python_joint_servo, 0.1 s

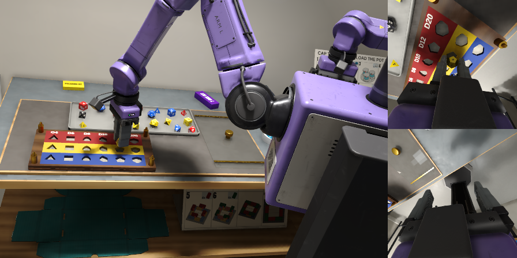R joints 120 19 86 108 86 105 -126, 357 19 1114, 0 0 -100, 0 -100 0, 94. L joints 160 26 -58 124 19 -29 -116, 229 549 913, 0 0 -100, -77 -63 0, 26. Torso joints 769. Base. Camera -661 319 1519, 86 3 -50, 15 -97 19
right.servo_j([2.102, 0.337, 1.495, 1.892, 1.501, 1.834, -2.198])
right.gripper.move(0.094)
left.servo_j([2.787, 0.450, -1.016, 2.160, 0.329, -0.502, -2.016])
left.gripper.move(0.026)
torso.move(0.769)
base.move(0.000, 0.000, 0.000)

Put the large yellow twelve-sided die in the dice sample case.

left.servo_j([2.780, 0.462, -1.012, 2.154, 0.327, -0.492, -2.019])
left.gripper.move(0.021)
